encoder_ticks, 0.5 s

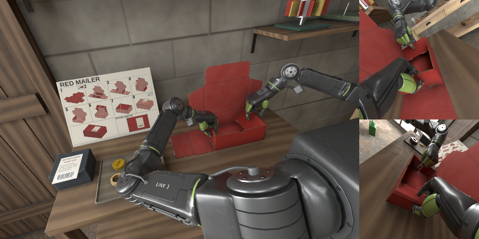R joints 67 42 -60 96 97 -70 -35, 480 -99 913, 1 8 -100, 14 99 8, 16, tips 15 24 123, 16 66 124, 7 44 70, -10 41 61, -21 40 56. L joints 53 41 -48 92 102 -71 -43, 472 99 883, -8 -26 -96, -15 96 -25, 0, tips 14 -41 123, 17 -54 124, 7 -45 62, -10 -43 56, -22 -42 50. Torso joints 358. Base. Camera -64 351 1379, 80 -17 -57, -26 -96 -8
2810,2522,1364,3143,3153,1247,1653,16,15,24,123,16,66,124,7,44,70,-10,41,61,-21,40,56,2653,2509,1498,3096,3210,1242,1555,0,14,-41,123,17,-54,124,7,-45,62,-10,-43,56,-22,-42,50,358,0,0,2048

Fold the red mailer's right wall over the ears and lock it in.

2908,2441,1259,3108,3057,1123,1751,0,17,39,120,17,56,122,7,44,66,-11,42,59,-21,40,54,2650,2508,1496,3092,3211,1242,1553,0,19,-54,117,19,-38,118,7,-45,62,-10,-43,56,-22,-42,51,359,0,0,2048
